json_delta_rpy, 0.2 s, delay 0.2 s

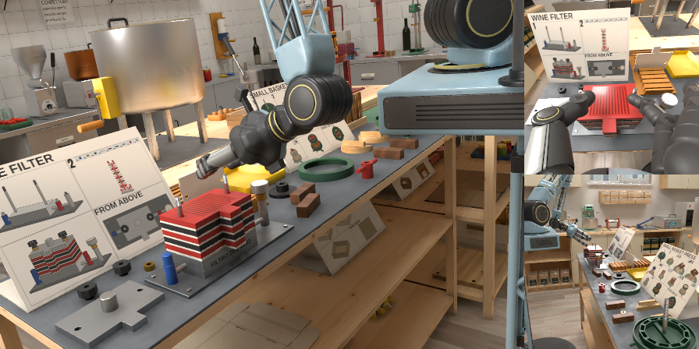R 462 339 216, 87 -11 -47, -17 -98 -9, 56, tips 0 -41 176, 30 119 162, 0 39 178, -30 120 161. Base. Camera -111 1036 472, 54 -79 -30, -84 -52 -13

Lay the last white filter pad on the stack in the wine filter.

{"arm": {"position": {"x": 39.4, "y": -21.1, "z": 5.6}, "rotation": {"roll": 6.0, "pitch": 3.2, "yaw": -0.4}, "grip": 0.38, "ring": {"ring_x": 0.0, "ring_y": 0.5, "ring_z": -1.3}}}
